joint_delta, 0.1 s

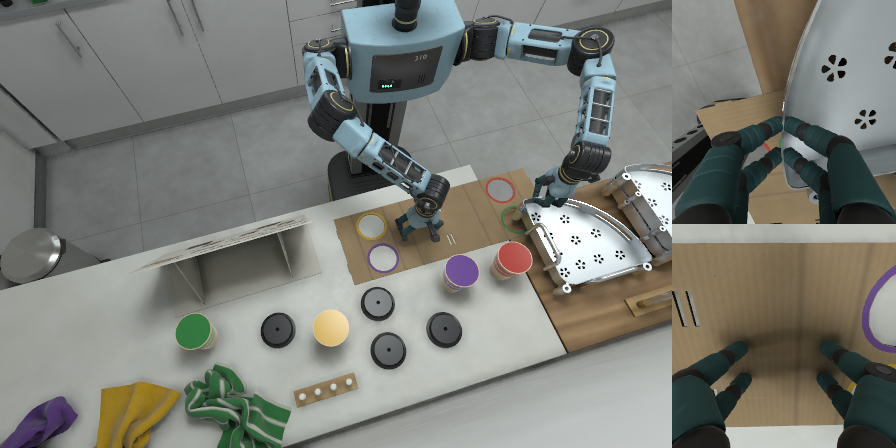R joints 111 6 -126 74 121 -67 138, 520 -28 16, 0 -1 -100, 12 -99 1, 69, tips 19 -43 129, 19 43 129, -19 43 129, -19 -43 129. L joints 117 54 -123 86 -72 84 18, 510 337 74, -5 -1 -100, 99 -13 -5, 0, tips 19 6 129, 19 -6 130, -19 -6 130, -19 6 130. Torso joints 624. Base. Camera 945 -323 1087, -41 5 -91, 16 99 -2

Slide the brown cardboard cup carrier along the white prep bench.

R516504492549491513545501t500499501i500500500m500500500r500499501 L502501500501499501501500t500472479i500541462m500542461r500460462 B500500500
